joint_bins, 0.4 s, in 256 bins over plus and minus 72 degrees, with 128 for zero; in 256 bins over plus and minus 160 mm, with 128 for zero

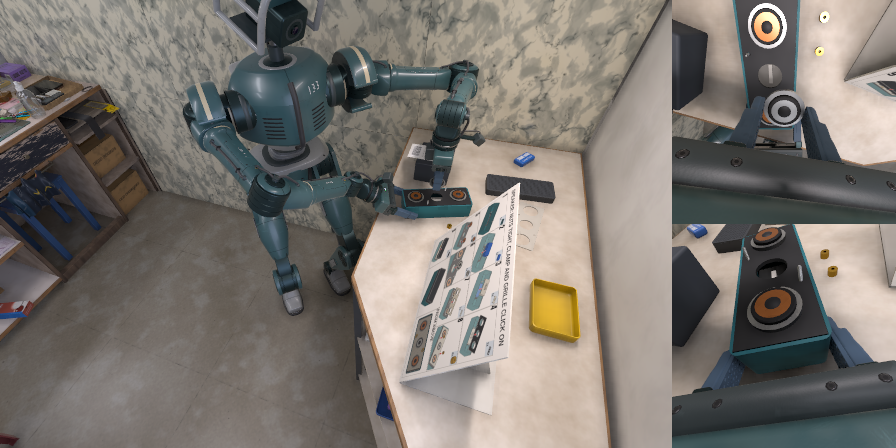R joints 80 -12 -121 96 -2 -42 -79, 328 268 18, 36 81 -46, 91 -41 0, 80. L joints 72 72 -63 121 90 -100 -80, 372 314 136, 0 -1 -100, 80 -60 0, 43. Torso joints 341. Base. Camera 987 -227 830, -63 23 -74, 40 91 -6

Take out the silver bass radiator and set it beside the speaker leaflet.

128 128 128 128 128 128 128 162 126 99 118 114 113 132 93 90 128 128 128 128
